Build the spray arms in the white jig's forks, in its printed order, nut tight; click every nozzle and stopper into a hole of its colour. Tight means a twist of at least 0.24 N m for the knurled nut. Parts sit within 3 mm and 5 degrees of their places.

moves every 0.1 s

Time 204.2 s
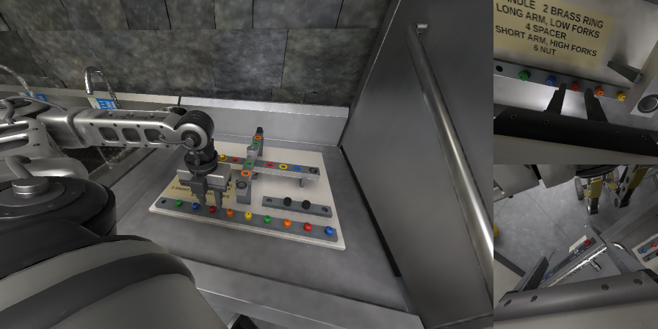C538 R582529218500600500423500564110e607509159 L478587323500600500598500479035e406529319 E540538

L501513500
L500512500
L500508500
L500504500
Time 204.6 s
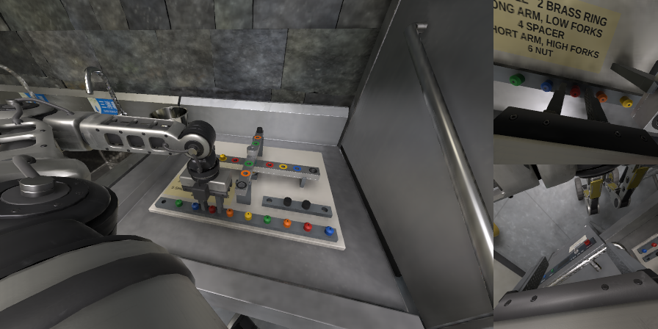C538 R582529218500600500423500564110e607509159 L478592323500600500598500479035e406530319 E540538

hold
hold
L500499500500500500465
hold
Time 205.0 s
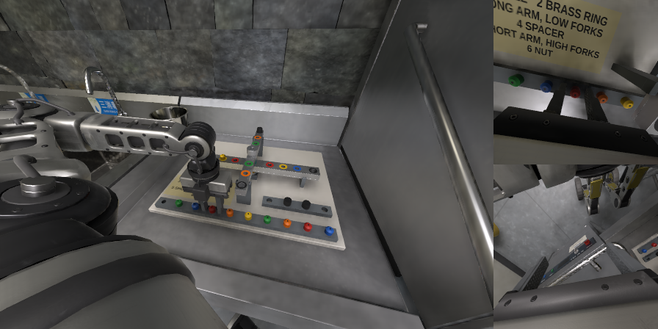C538 R582529218500600500423500564110e607509159 L478592323500600500598500479033e406530319 E540538

L500500500
hold
L500499500
L500494500
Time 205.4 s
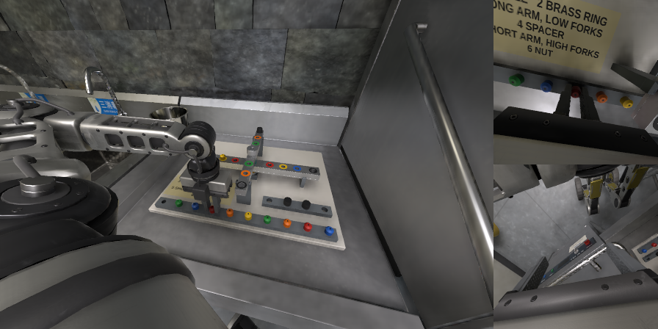C538 R582529218500600500423500564110e607509159 L478592323500600500598500479017e406530319 E540538

L500487501
L501476503
L503469509
L508473525
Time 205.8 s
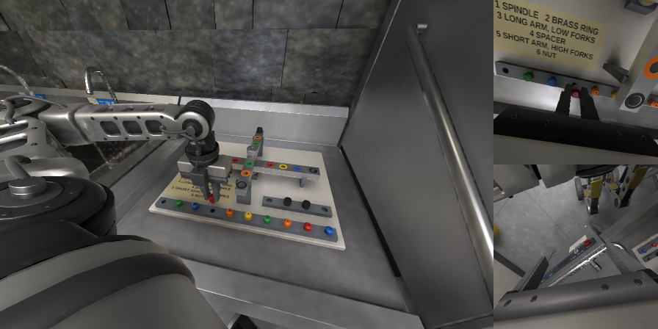C538 R582529218500600500423500564110e607509159 L479581327500600500598500479017e406529320 E540538

L513482541
L516488549
L516490550
L516492550e526503520
